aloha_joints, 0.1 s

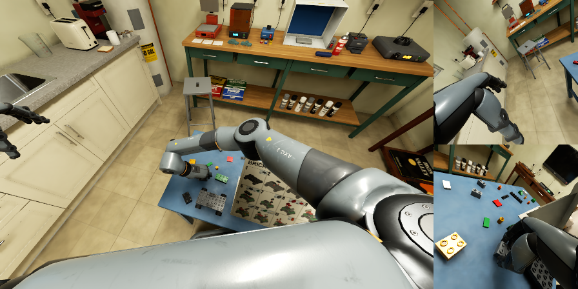R joints 72 1 -102 53 -106 93 -16, 425 32 26, 1 0 -100, 0 -100 0, 26, tips 16 26 123, 25 68 125, 6 68 124, -13 40 64. L joints -5 55 39 128 65 -98 12, 434 472 413, 1 0 -100, -100 0 -1, 96, tips 17 13 122, 29 -106 123, 6 -107 125, -18 -107 121. Torso joints 735. Base. Head -7 55. Camera 122 -9 720, 57 -7 -82, -13 -99 0
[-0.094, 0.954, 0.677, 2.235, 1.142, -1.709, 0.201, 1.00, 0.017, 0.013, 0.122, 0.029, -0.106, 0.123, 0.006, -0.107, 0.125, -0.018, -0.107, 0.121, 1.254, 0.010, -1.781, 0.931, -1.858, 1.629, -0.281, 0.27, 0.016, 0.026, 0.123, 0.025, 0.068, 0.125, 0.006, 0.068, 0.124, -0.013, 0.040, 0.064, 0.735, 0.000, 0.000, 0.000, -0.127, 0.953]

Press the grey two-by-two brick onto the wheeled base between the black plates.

[-0.092, 0.955, 0.678, 2.236, 1.143, -1.711, 0.203, 1.00, 0.017, 0.013, 0.122, 0.029, -0.106, 0.123, 0.006, -0.107, 0.125, -0.018, -0.107, 0.121, 1.288, 0.074, -1.754, 1.062, -1.835, 1.675, -0.211, 0.11, 0.020, 0.055, 0.112, 0.024, 0.053, 0.121, 0.006, 0.052, 0.118, -0.013, 0.040, 0.062, 0.734, 0.000, 0.000, 0.000, -0.127, 0.953]
